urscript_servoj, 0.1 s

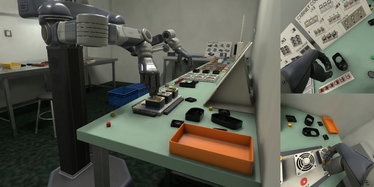R joints 17 90 -94 101 61 -111 128, 460 -93 70, -1 -1 -100, 67 -74 0, 14, tips 15 32 124, 25 61 125, 7 61 125, -10 43 56, -22 42 51. L joints 90 74 -76 106 71 -71 12, 450 405 98, 0 0 -100, -100 0 0, 22, tips 16 -28 125, 24 -65 125, 6 -65 125, -10 -40 66, -22 -40 59. Torso joints 477. Base. Camera 775 -791 267, -45 85 -26, 88 47 0
servoj([0.3026, 1.5644, -1.6369, 1.7694, 1.0560, -1.9359, 2.2266]) # right
rq_move(217) # right
set_thumb([0.015, 0.032, 0.124]) # right
set_index([0.025, 0.061, 0.125]) # right
set_middle([0.007, 0.061, 0.125]) # right
set_ring([-0.010, 0.043, 0.056]) # right
set_little([-0.022, 0.042, 0.051]) # right
servoj([1.5771, 1.2976, -1.3209, 1.8509, 1.2366, -1.2426, 0.2113]) # left
rq_move(196) # left
set_thumb([0.016, -0.028, 0.125]) # left
set_index([0.024, -0.065, 0.125]) # left
set_middle([0.006, -0.065, 0.125]) # left
set_ring([-0.010, -0.040, 0.066]) # left
set_little([-0.022, -0.040, 0.059]) # left
set_torso([0.477])
set_base([0.000, 0.000, 0.0000])

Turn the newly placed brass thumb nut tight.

servoj([0.3025, 1.5642, -1.6367, 1.7695, 1.0558, -1.9351, 2.2262]) # right
rq_move(211) # right
set_thumb([0.015, 0.031, 0.124]) # right
set_index([0.024, 0.063, 0.125]) # right
set_middle([0.007, 0.062, 0.125]) # right
set_ring([-0.010, 0.041, 0.059]) # right
set_little([-0.022, 0.042, 0.053]) # right
rq_move(197) # left
set_thumb([0.015, -0.028, 0.125]) # left
set_middle([0.006, -0.066, 0.125]) # left
set_little([-0.021, -0.040, 0.059]) # left
set_base([0.000, 0.000, 0.0002])
